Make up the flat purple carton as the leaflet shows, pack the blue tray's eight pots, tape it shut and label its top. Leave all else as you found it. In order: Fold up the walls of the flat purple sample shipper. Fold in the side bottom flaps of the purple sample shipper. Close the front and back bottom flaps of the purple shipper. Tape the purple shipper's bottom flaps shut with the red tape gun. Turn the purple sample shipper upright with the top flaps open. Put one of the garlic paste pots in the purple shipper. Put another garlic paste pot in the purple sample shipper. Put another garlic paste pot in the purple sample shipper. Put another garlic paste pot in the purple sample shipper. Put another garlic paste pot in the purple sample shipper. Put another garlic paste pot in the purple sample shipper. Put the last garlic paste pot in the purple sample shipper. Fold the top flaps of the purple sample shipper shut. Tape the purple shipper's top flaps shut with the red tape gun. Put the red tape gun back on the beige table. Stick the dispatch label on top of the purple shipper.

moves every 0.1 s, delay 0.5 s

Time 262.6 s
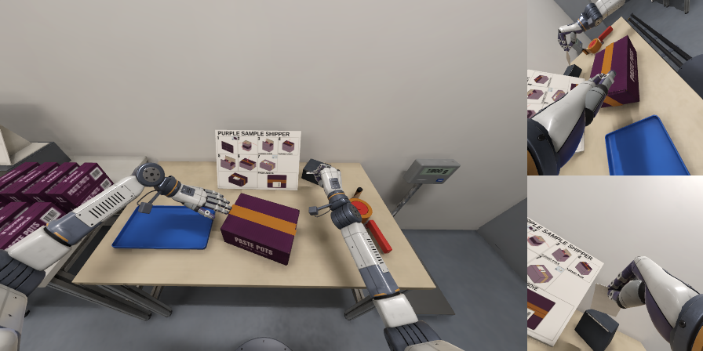C543 R556623383482548586495412548000t515539624i521549625m504550625r488547621l473549609e586633251 L445636341500600500400500492029t556396574i526357597m505347602r482355597l460377585e379591273 E500543

R476499451499478504500e513489475
R469500461499476505500e507493491
R461502472499473506500e502500509
R455504483499471506500
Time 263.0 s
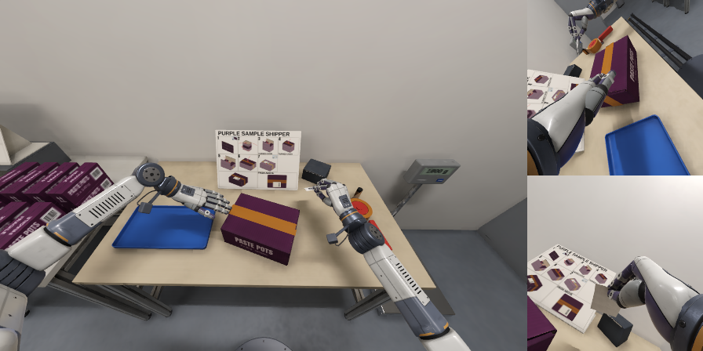C543 R551622359460547578489413547000t515539624i521549625m505550624r488547621l473549609e601628234 L445636341500600500400500492029t556396574i526357597m505347602r482355597l460377585e379591273 E500543

R450505493499470505500
R449505500499472505500
R449505504498474505500e483506554
R449505505498474504500e478505556
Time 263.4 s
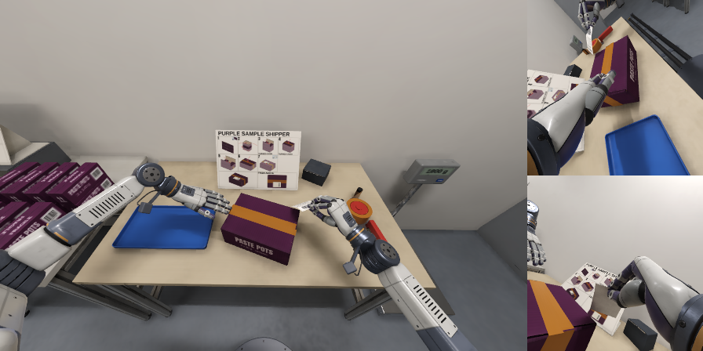C543 R540621339437546563480412544000t516539624i521549625m505550624r488547621l473549609e606624224 L445636342500600500400500492029t556396574i526357597m505347602r482355597l460377585e379591273 E500543

R454503505499477504500e475503551
R463503504499482503500
R475502502500488502500
hold
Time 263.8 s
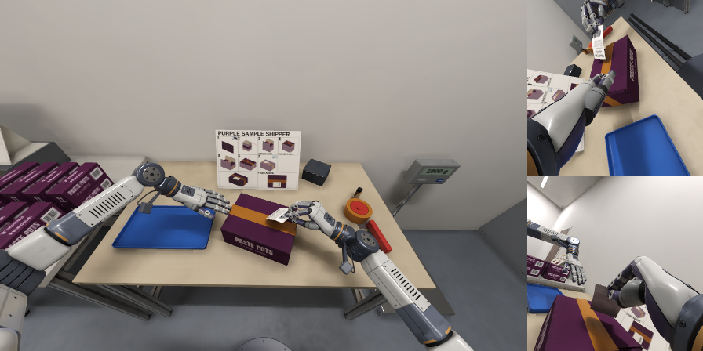C543 R520623333415540533471411535000t516539624i521549625m505550624r488547621l473549609e603627237 L445636341500600500400500492029t556396574i526357597m505347602r482355597l460377585e379591273 E500543

Ri500497498m500494496
R501500500
hold
hold
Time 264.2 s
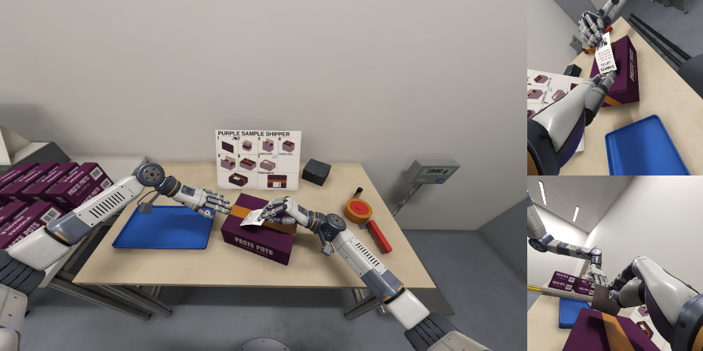C543 R501624333407535504467410527000t516539624i521549625m505550624r488547621l473549609e593629257 L445636341500600500400500492029t556396574i526357597m505347602r482355597l460377585e379591273 E500543

hold
R504507499499499500500
R508515498498497501500 L502501499
R510519497 L511508496
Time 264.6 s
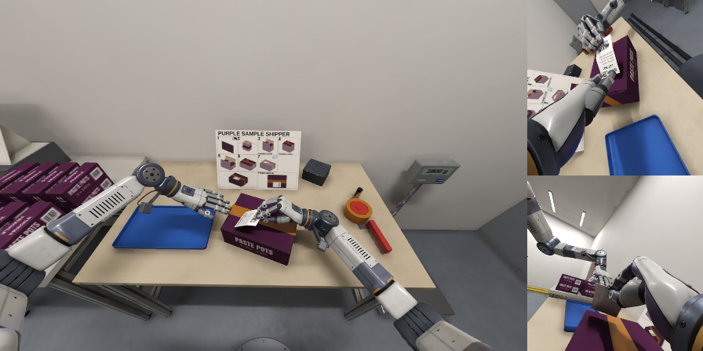C543 R498625333406535499466409525000t516539624i521549625m505550624r488547621l473549609e591629260 L445636342500600500400500492029t556396574i526357597m505347602r482355597l460377585e379591273 E500543

R509518497 L522516492
R509516497 L528521489
R508515497 L528522489
R505510498 L522521491
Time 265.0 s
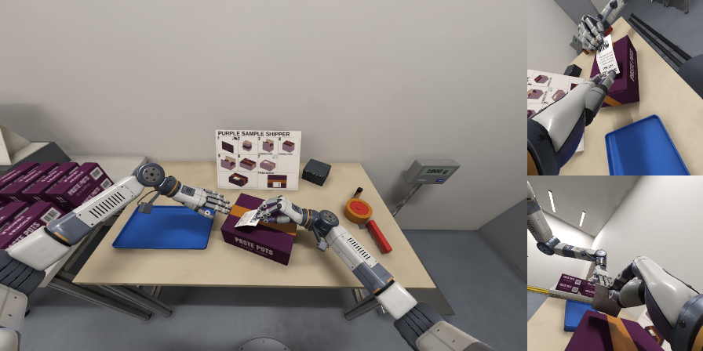C543 R499625333406535499466410526000t516539624i521549625m505550624r488547621l473549609e591629260 L445636341500600500400500492029t556396574i526357597m505347602r482355597l460377585e379591273 E500543

R502504499 L515521494
L510520496
L507520497
L504513498
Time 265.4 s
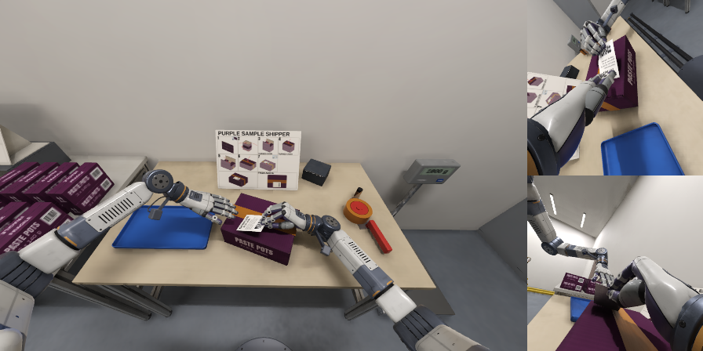C543 R503633332406534496466410526000t516539624i521549625m505550624r488547621l473549609e590630258 L452641339500600500400500492029t556396574i526357597m505347602r482355597l460377585e381594273 E500543

Rt502510496i500499500m500496498 Lm500502503r500499500
Rt501503499m500498499 Li501501501m500505506
Rt500499500i500501500m500501500r500501500l500501500 Lm500504505r501501502
Rt500496501i500502501m500503500r500504500l500504500 Li501502502m500505506r500501501
